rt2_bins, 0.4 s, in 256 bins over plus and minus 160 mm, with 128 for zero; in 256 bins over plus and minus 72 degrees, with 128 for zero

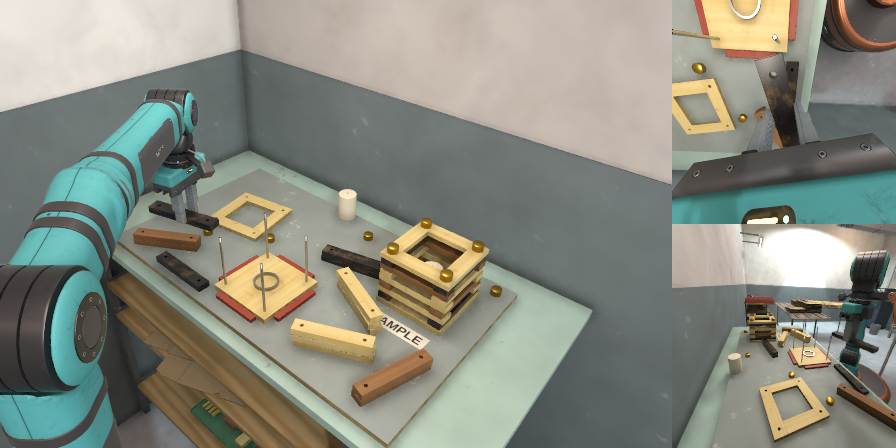R 451 427 185, 0 1 -100, -93 -37 0, 28. Base. Camera 43 -439 789, 58 59 -57, 73 -69 2

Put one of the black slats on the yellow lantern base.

0 145 115 137 128 128 158 203 128 128 128
